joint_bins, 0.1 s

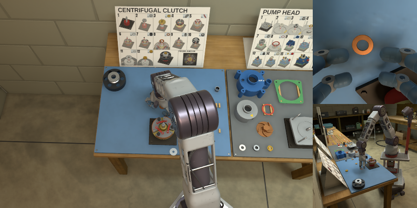R joints 34 28 116 0 37 137, 703 -272 20, -1 1 -100, -99 -14 0, 36, tips 18 -26 130, 18 26 131, -18 26 131, -18 -26 130. Torso joints 346. Base. Camera 400 123 1199, 26 -31 -92, -77 -64 0

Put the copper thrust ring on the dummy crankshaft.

128 128 128 128 128 128 73 128 128 128 128 128 128 128 128 128 128 128 128 128 128 128 128
